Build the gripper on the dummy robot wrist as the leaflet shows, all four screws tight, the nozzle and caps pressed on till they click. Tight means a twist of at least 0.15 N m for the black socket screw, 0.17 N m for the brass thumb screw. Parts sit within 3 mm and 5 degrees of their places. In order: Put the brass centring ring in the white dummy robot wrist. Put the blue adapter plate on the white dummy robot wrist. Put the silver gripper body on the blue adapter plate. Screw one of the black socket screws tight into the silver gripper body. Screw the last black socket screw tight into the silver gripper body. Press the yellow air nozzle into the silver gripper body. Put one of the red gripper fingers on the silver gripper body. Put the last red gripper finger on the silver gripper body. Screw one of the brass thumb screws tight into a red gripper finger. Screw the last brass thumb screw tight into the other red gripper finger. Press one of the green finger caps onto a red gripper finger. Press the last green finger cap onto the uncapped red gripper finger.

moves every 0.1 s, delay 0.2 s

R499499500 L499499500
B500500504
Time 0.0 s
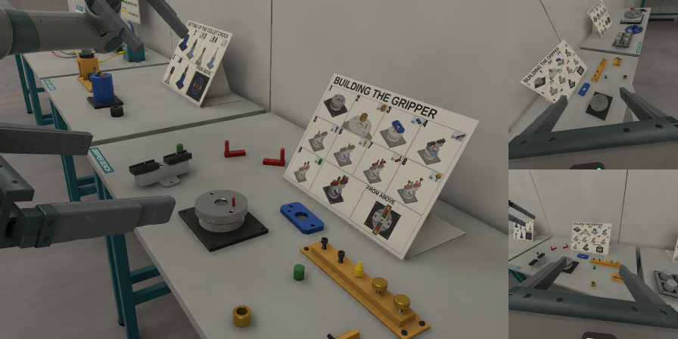C526 R468551351558535573572519434128e387600292 L455542480567566465451504413128e397550568

B502501513
B503501526
B505502539
B506502551
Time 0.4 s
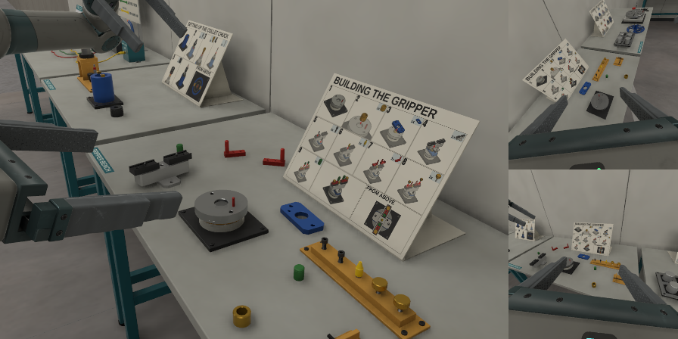C526 R470551354556535575574519435128e389600293 L454542483567566467453504412128e395550570

L498499500 B508503561
B508504569
B509504576
R498499500 B509504580
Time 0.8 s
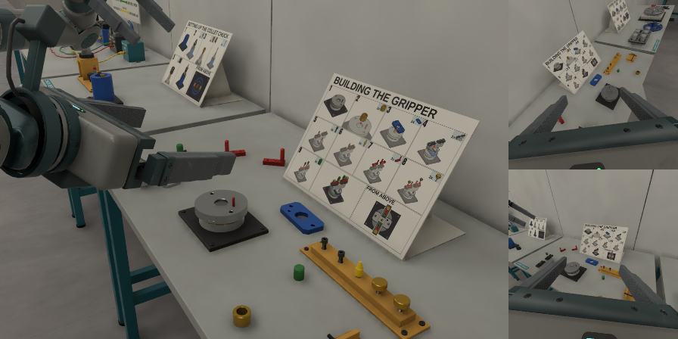C526 R480551378544535582583519447128e408600303 L446542503572566477466504406128e376550579

B510504582
B510504580
B509504577
B508504572
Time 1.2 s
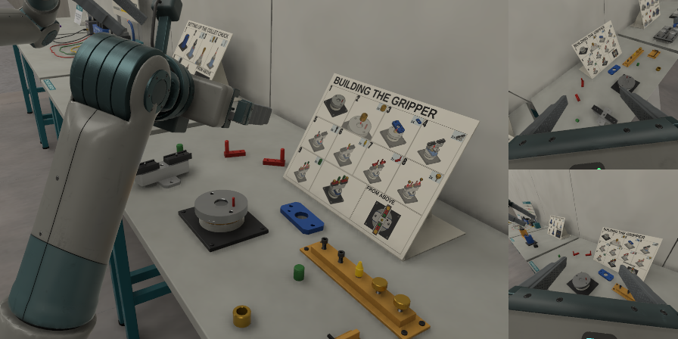C526 R489551416525535590593519467128e434600326 L427542530575566494488504401128e343550588

B508504564
B507503554
B505502543
B503501531
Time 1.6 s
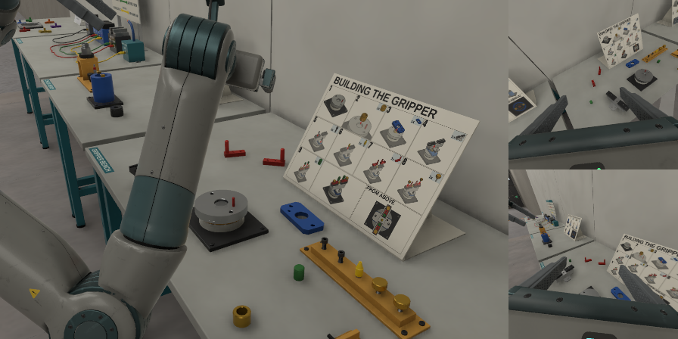C526 R489551450507535593597519486128e454600352 L406542550575566509508504400128e311550590

B502500517
hold
hold
hold
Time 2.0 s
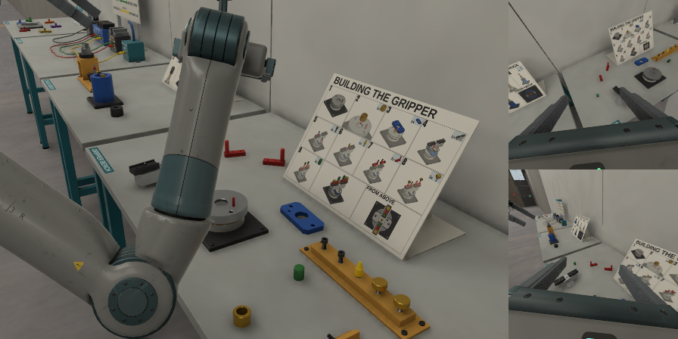C526 R488551463499535594598519493128e462600366 L397542556574566514516504401128e297550588

hold
hold
R499503492500500500460
R498509482500501500460
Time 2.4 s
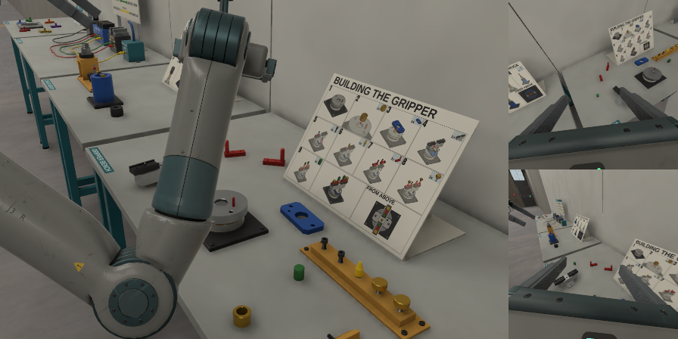C526 R488551463499535594598519493128e462600366 L398542556574566514516504401128e297550588

R498520465498503499460
R498530451497506498480
R498538439495509497500e463521446
R498544434493512497500e456522443
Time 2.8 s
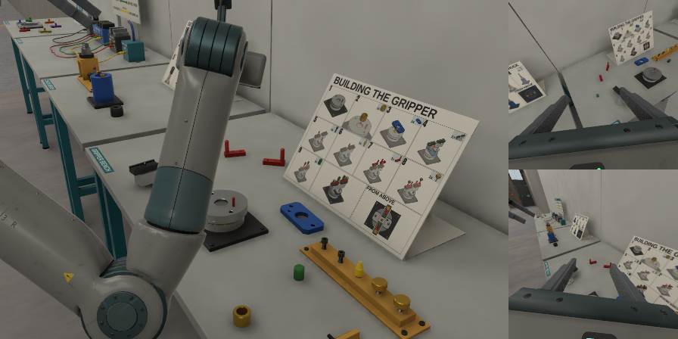C526 R488555457501536593598519491072e460602362 L398542556574566514515504401128e297550588

R498546432491514497500e450521443
R498549432490514497500e446519445
R498550432490515497500e442519450
R499552432490515498500e438519456
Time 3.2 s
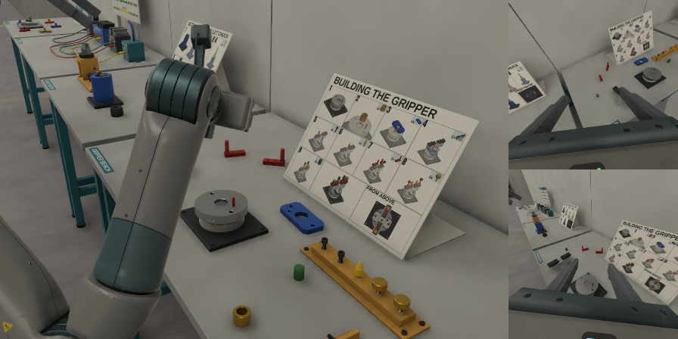C526 R487568437514542590596515478072e447609344 L398542556574566514515504401128e297551588

R499553433490515498500e435519463
R499555434490515499500e433519469
R499557435490516499500
R499559437490516500500
